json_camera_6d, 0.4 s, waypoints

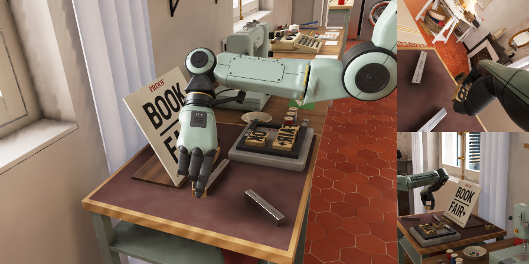R 2 111 715, -10 93 36, -2 36 -93, 28, tips 19 22 149, 20 86 150, 8 53 80, -13 50 72. Base. Camera 484, -6 -90 -44
{"arm": {"position": [0.002, 0.111, 0.715], "rotation": [0.994, 0.103, 0.018, -0.020, 0.363, -0.931], "gripper": 0.028, "thumb": [0.019, 0.022, 0.149], "index": [0.020, 0.086, 0.150], "middle": [0.008, 0.053, 0.080], "ring": [-0.013, 0.050, 0.072]}, "base": [0.000, 0.000, 0.000]}

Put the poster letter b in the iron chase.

{"arm": {"position": [0.043, 0.066, 0.765], "rotation": [0.892, 0.380, -0.242, -0.384, 0.360, -0.850], "gripper": 0.014, "thumb": [0.020, 0.035, 0.147], "index": [0.021, 0.073, 0.148], "middle": [0.008, 0.054, 0.076], "ring": [-0.013, 0.051, 0.068]}, "base": [0.000, 0.000, 0.000]}
